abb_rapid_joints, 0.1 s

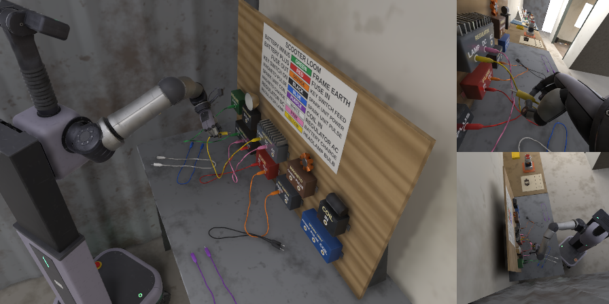R joints 121 29 30 82 102 97 15, 503 -331 190, 25 -47 -84, -87 -49 1, 3, tips 15 26 91, 16 46 92, 6 37 56, -8 35 49. Torso joints 799. Base. Camera -434 -968 1062, 64 41 -65, 54 -84 0
MoveAbsJ [120.8,28.9,29.8,82.2,101.6,96.6,14.7], vmax, fine, tool0;
g_MoveTo 2.8;
Set_thumb [14.5,26.1,90.8];
Set_index [15.6,45.8,92.0];
Set_middle [5.6,37.2,55.7];
Set_ring [-8.4,35.1,49.3];
Set_torso [798.5];
Set_base [0.0,0.0,0.0];

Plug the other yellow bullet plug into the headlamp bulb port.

MoveAbsJ [118.2,26.2,30.8,74.0,93.5,88.6,-2.0], vmax, fine, tool0;
g_MoveTo 0.0;
Set_thumb [15.7,32.5,87.9];
Set_index [16.7,39.8,89.0];
Set_middle [5.6,37.2,54.2];
Set_ring [-8.4,35.6,48.3];
